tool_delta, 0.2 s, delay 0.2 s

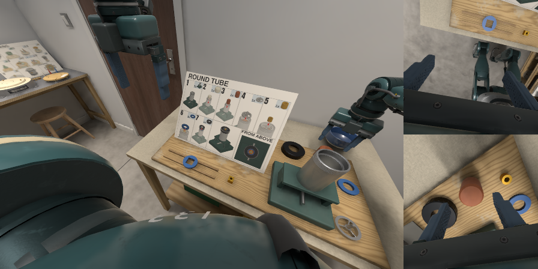R 498 372 344, 0 100 0, 69 0 -73, 69. L -132 133 291, 0 100 0, 89 0 -45, 110. Base. Camera 1283, 0 69 72, 100 0 0

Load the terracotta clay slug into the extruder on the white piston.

R499500523500500500500 L500500500 B500500500
